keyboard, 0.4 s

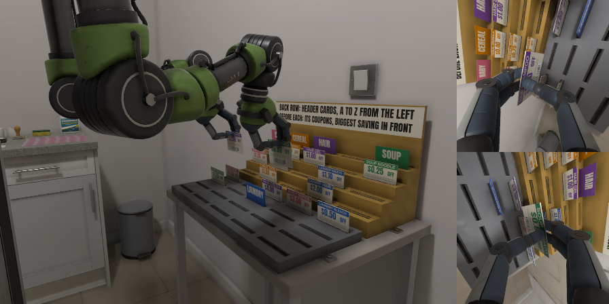R 114 140 747, 44 79 43, 74 -59 32, 0, tips 0 8 135, 12 19 147, -12 20 146. L 5 140 934, 61 76 21, -61 63 -49, 0, tips 0 -8 136, 12 -19 147, -12 -19 147. Base. Camera 305, 0 20 98, 100 1 0

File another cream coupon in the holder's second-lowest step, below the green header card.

R> d84 r15 s18 i1 l1 L> d85 r15 s18 k1 j2
